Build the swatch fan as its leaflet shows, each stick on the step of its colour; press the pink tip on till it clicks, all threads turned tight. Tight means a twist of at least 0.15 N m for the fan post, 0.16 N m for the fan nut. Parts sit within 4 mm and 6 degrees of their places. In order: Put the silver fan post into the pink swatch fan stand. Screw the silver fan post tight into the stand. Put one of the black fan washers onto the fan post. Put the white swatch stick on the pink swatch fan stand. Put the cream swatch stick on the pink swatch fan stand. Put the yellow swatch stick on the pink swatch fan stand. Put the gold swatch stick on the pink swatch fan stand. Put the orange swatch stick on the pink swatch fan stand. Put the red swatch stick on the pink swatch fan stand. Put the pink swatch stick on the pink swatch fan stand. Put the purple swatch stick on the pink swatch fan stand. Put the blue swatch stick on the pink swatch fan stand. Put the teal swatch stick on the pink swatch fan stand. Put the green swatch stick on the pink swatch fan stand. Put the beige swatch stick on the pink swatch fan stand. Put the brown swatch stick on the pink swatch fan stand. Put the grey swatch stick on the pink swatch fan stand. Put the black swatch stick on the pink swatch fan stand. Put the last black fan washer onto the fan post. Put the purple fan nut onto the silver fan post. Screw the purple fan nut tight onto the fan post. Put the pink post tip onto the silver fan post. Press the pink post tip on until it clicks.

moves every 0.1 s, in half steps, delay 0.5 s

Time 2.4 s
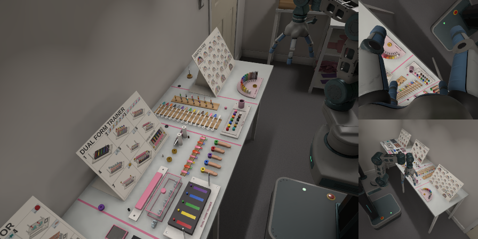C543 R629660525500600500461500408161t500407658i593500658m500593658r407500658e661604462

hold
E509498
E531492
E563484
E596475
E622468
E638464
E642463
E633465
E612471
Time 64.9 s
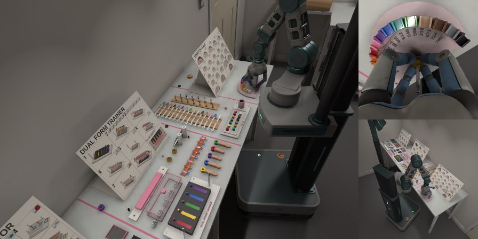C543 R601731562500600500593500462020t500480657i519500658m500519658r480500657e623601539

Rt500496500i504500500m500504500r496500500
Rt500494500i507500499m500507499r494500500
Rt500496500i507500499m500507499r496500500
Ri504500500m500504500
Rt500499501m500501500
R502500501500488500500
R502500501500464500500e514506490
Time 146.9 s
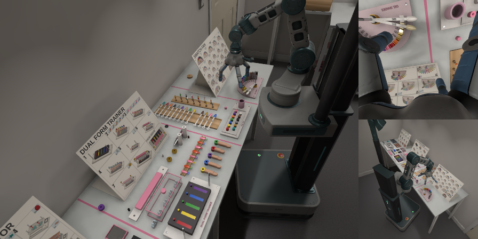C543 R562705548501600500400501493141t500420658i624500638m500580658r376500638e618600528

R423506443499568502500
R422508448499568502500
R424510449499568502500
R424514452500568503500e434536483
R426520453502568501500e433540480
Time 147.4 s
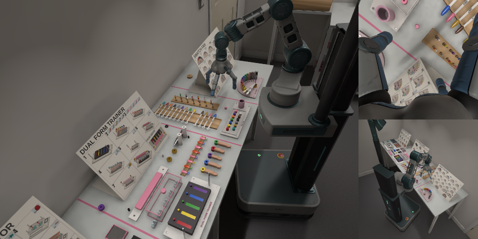C543 R539705529501600500419500559141t500420658i624500638m500580658r376500638e599605526

R428526457499568502500e433542485
R429532462499568502500
R436536470500564503500
R445542474500558503500
R455546481499548502500
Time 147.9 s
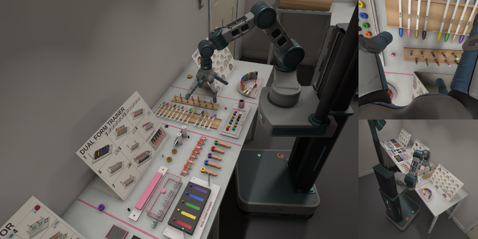C543 R520707516501600500464500593141t500420658i624500638m500580658r376500638e585611523

R465550488499536502500
R476548493500524503500
R488542496500516503500
R494532498
R497520500500502500500e496514499
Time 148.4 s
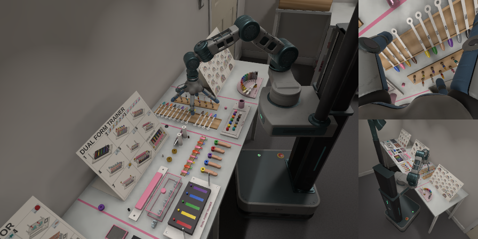C543 R502716506501600501524499597141t500420658i624500638m500580658r376500638e567622519

R500510500e503512500
hold
hold
hold
R500508500
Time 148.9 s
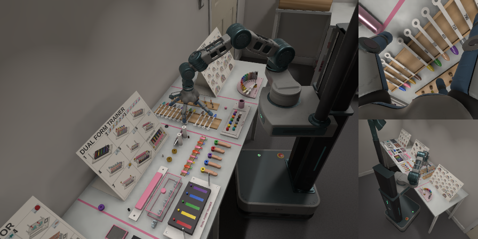C543 R496728504500600500544500590141t500420658i624500638m500580658r376500638e559629517

R500514500
R500522500
R498524499
R498520499
R500512500
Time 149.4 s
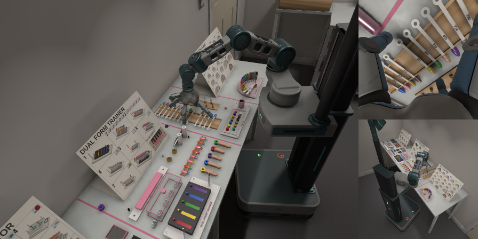C543 R496729504500600500544500590141t500420658i624500638m500580658r376500638e559631517

R502506501
hold
hold
Rt500505500m500496500
hold
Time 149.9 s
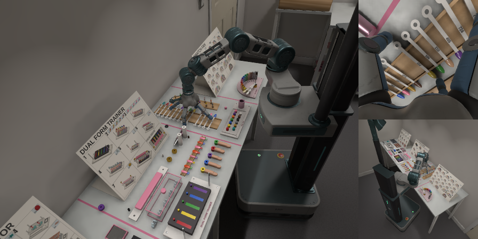C543 R496734504500600500544500590141t500420658i624500638m500580658r376500638e558633517

hold
Rt500501500m500500499
R500498500t500501500i498500501m500499500r501500501
R500488500i497500502
R500472500500498500500t500502500i497500503m500498500r502500501
R507450500500492500500i499500501r501500501
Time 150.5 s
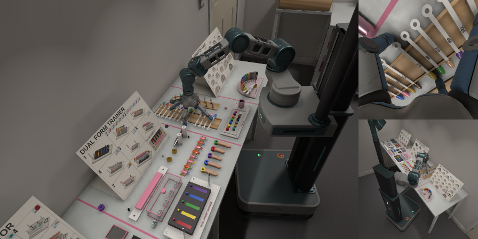C543 R496735504500600500544500590134t500424657i624500638m500577658r376500638e558634517

R516430501500484500500i499500501r502500501
R535420505500466500500i499500501m500498500r502500502
R554420511500448500500
R570432522501438498500i499500501e575446511
R580446532501434498500e584454513
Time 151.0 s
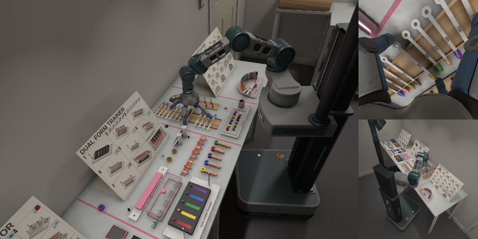C543 R497731504500600500543500590132t500425657i622500640m500576657r378500639e558632517

R588460542500430497500i501500499
R594468551500430497500r499500499
R592476560500432497500i501500499
R592480564501432498500i499500501
R588486569501432498500r501500501
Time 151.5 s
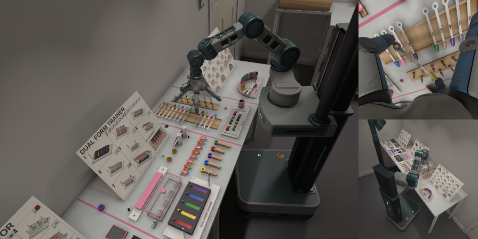C543 R512710508499600500496499600132t500425657i621500641m500576657r379500641e577616520

R588490574501434498500
R584494579500434497500i501500499
R581498579500434497500r499500499
R581500579501432498500
R581502576501432498500i499500500
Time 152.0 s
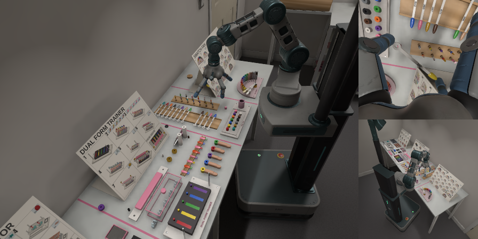C543 R536703524499600500437499577132t500425657i621500641m500576657r379500641e600605525

R583504570501432498500i499500501e552496500
R582508560501432498500
R581508542501436498500
R575508526501442498500
R568508511503450500500i501500499
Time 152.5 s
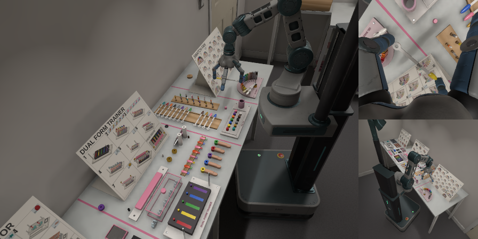C543 R556703543499600500405499531132t500425657i622500640m500576657r379500641e614600528

R560508501503460500500
R549508496501468498500
R538506495498476499500
R525504496500484500500m500498501
R515502496501490498500
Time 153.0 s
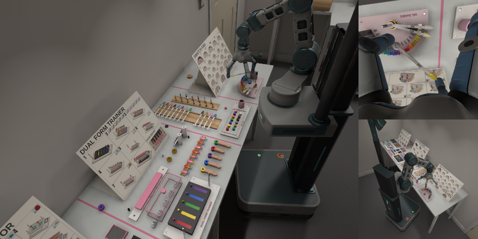C543 R577705555500600500404500474132t500425657i621500641m500576657r379500641e627598527

R507502497
hold
hold
hold
R500506500
